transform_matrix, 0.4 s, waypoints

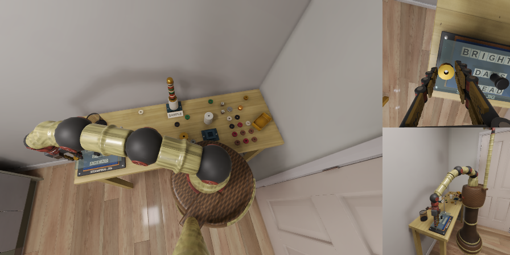R 738 369 92, -1 -1 -100, -45 -89 1, 39. Camera 22 150 1070, 26 -35 -90, -79 -62 1
matrix: 0.891 -0.455 -0.009 0.738 -0.455 -0.890 -0.011 0.369 -0.003 0.014 -1.000 0.092; gripper: 0.039

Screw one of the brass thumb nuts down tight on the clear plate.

matrix: 0.999 0.053 -0.009 0.738 0.053 -0.998 -0.017 0.369 -0.010 0.016 -1.000 0.092; gripper: 0.029
